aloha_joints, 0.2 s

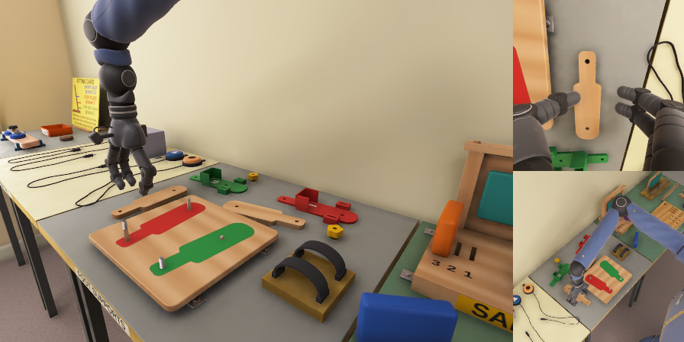R joints 99 20 -114 103 -68 4 99, 717 -13 830, 0 0 -100, 29 96 0, 58, tips 0 -41 167, 15 39 168, -15 40 168. Torso joints 668. Camera 204 -547 1112, 88 34 -34, 36 -93 0
[1.734, 0.351, -1.982, 1.805, -1.192, 0.066, 1.733, 0.38, 0.000, -0.041, 0.167, 0.015, 0.039, 0.168, -0.015, 0.040, 0.168, 0.668]

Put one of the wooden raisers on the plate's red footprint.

[1.737, 0.374, -1.992, 1.774, -1.190, 0.073, 1.676, 0.38, 0.000, -0.042, 0.167, 0.015, 0.039, 0.168, -0.015, 0.040, 0.168, 0.668]
